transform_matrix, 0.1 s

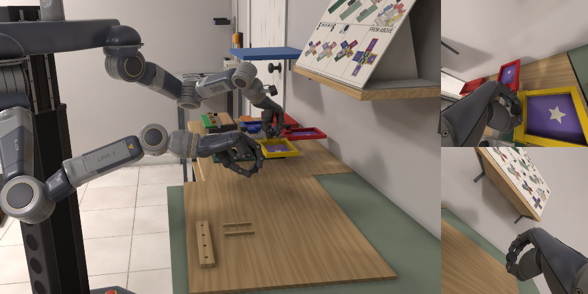R 631 36 162, 63 29 -72, 56 47 68, 18, tips 15 29 124, 24 62 125, 6 62 125, -10 43 56, -22 42 51. L 468 494 107, 0 -1 -100, -35 -94 1, 19, tips 15 -30 124, 24 -63 125, 6 -64 125, -10 -40 61, -21 -40 55. Base. Camera 1069 -808 517, -50 81 -31, 85 52 -2
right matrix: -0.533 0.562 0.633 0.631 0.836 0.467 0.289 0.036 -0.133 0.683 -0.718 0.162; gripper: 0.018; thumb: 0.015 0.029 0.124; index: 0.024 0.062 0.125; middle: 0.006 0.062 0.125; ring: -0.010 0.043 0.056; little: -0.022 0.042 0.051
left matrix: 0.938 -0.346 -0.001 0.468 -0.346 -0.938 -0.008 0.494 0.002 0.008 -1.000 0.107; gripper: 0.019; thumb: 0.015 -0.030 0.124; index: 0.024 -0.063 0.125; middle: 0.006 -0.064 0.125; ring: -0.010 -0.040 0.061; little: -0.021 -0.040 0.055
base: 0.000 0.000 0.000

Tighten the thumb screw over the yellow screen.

right matrix: -0.533 0.561 0.633 0.630 0.836 0.467 0.289 0.036 -0.133 0.683 -0.718 0.162; gripper: 0.003; thumb: 0.016 0.040 0.122; index: 0.023 0.056 0.123; middle: 0.007 0.057 0.123; ring: -0.011 0.043 0.056
left matrix: 0.939 -0.345 -0.002 0.468 -0.345 -0.939 -0.008 0.495 0.001 0.008 -1.000 0.107; gripper: 0.004; thumb: 0.016 -0.041 0.122; index: 0.023 -0.058 0.123; middle: 0.006 -0.059 0.123; ring: -0.010 -0.040 0.058; little: -0.021 -0.040 0.054
